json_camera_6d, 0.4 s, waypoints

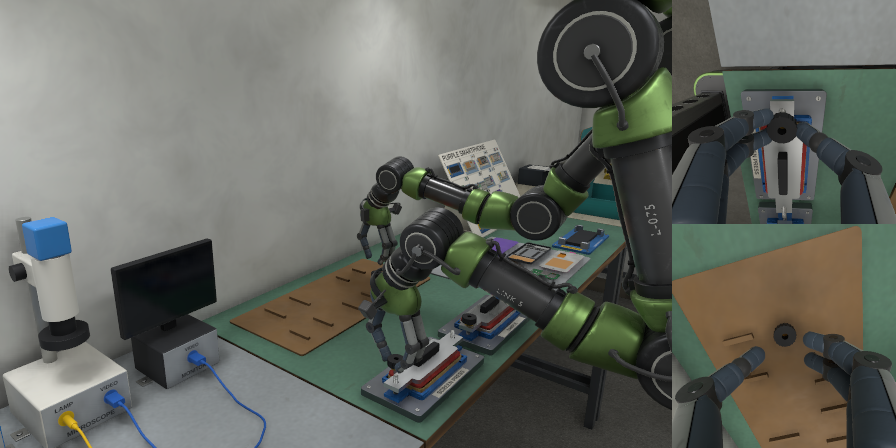R 105 83 1403, 3 96 27, 65 18 -74, 38, tips 0 -28 145, 12 27 147, -12 27 147. L 100 223 895, 3 96 28, -69 -18 70, 21, tips 0 19 145, 12 -19 147, -12 -18 146. Base. Camera 569, -1 -95 -30
{"right": {"position": [0.105, 0.083, 1.403], "rotation": [0.758, -0.202, 0.621, 0.652, 0.183, -0.736], "gripper": 0.038, "thumb": [0.000, -0.028, 0.145], "index": [0.012, 0.027, 0.147], "middle": [-0.012, 0.027, 0.147]}, "left": {"position": [0.100, 0.223, 0.895], "rotation": [-0.726, 0.213, -0.654, -0.687, -0.179, 0.704], "gripper": 0.021, "thumb": [0.000, 0.019, 0.145], "index": [0.012, -0.019, 0.147], "middle": [-0.012, -0.018, 0.146]}, "base": [0.000, 0.000, 0.000]}

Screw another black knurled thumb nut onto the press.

{"right": {"position": [0.107, 0.126, 1.415], "rotation": [0.752, -0.204, 0.627, 0.658, 0.181, -0.731], "gripper": 0.037, "thumb": [0.000, -0.028, 0.145], "index": [0.012, 0.026, 0.147], "middle": [-0.012, 0.027, 0.147]}, "left": {"position": [0.100, 0.226, 0.893], "rotation": [-0.723, 0.209, -0.659, -0.690, -0.176, 0.702], "gripper": 0.006, "thumb": [0.000, 0.009, 0.142], "index": [0.012, -0.009, 0.144], "middle": [-0.012, -0.011, 0.144]}, "base": [0.000, 0.000, 0.000]}
